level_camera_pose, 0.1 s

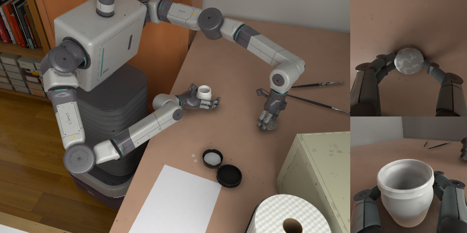R 165 882 992, 84 22 49, 50 0 -86, 66, tips 0 -42 146, 12 41 146, -12 40 147. L 383 891 844, 0 100 0, 73 0 68, 57, tips 0 39 145, 12 -34 147, -12 -35 147. Camera 1728, 1 71 70, 100 -1 0
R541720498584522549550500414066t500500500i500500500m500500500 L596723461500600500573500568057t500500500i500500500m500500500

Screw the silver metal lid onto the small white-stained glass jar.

R541721498584522549550500414066 L596723461500600500573500568042t500489499i500510499m500510499
